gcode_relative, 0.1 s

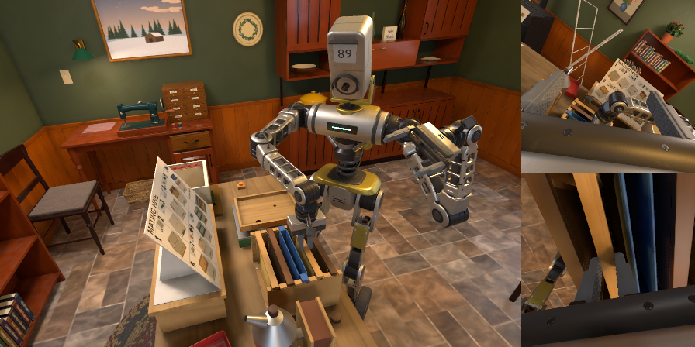R 492 38 149, 0 1 -100, 73 -69 0, 19. L 395 254 488, 83 -56 -7, -49 -78 39, 110. Base. Camera 1110 312 826, -70 -49 -51, -55 83 -5

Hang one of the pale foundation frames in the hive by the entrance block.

T1 G91 G1 X-0.2 Y-0.4 Z14.4 A0.0 B0.0 C0.0 S0.2
